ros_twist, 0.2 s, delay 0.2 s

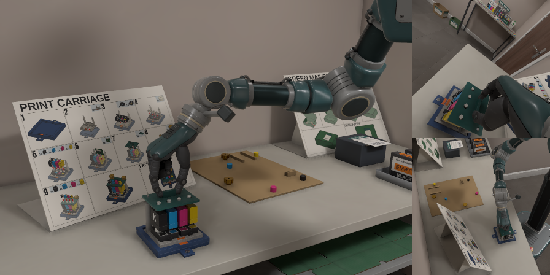R 484 -22 107, -1 2 -100, 60 80 1, 13, tips 15 27 124, 17 66 125, 7 44 65, -9 38 58, -21 39 52. Base. Camera 53 692 445, 42 -87 -26, -90 -44 1

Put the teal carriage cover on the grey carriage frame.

twist: {linear: {x: -0.002, y: 0.000, z: -0.027}, angular: {x: 0.00, y: 0.00, z: 0.00}}
gripper: {position: 0.000}
thumb: {thumb_x: 0.000, thumb_y: 0.000, thumb_z: 0.000}
index: {index_x: 0.000, index_y: 0.000, index_z: 0.000}
middle: {middle_x: 0.000, middle_y: 0.000, middle_z: 0.000}
ring: {ring_x: 0.000, ring_y: 0.000, ring_z: 0.000}
little: {little_x: 0.000, little_y: 0.000, little_z: 0.000}
cmd_vel: {linear: {x: 0.000, y: 0.000}, angular: {z: 0.00}}
